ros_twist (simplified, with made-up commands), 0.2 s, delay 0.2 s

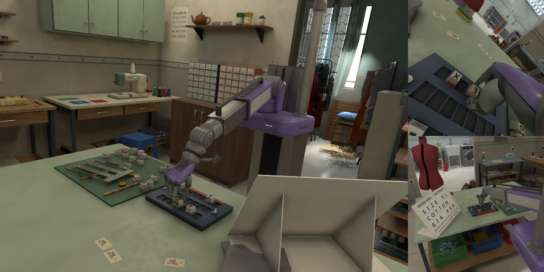R 791 201 41, 0 0 -100, 99 12 0, 12, tips 15 25 122, 15 70 123, 7 34 82, -9 31 75, -18 31 66. Base. Camera 1357 857 518, -68 -68 -27, -72 69 8

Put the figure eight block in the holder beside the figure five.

twist: {linear: {x: -0.001, y: 0.000, z: 0.049}, angular: {x: 0.00, y: 0.00, z: 0.00}}
gripper: {position: 0.013}
thumb: {thumb_x: 0.000, thumb_y: 0.000, thumb_z: 0.000}
index: {index_x: 0.000, index_y: 0.000, index_z: 0.000}
middle: {middle_x: 0.000, middle_y: 0.002, middle_z: 0.005}
ring: {ring_x: 0.001, ring_y: -0.003, ring_z: 0.005}
little: {little_x: -0.001, little_y: 0.004, little_z: 0.002}
cmd_vel: {linear: {x: 0.000, y: 0.000}, angular: {z: 0.00}}
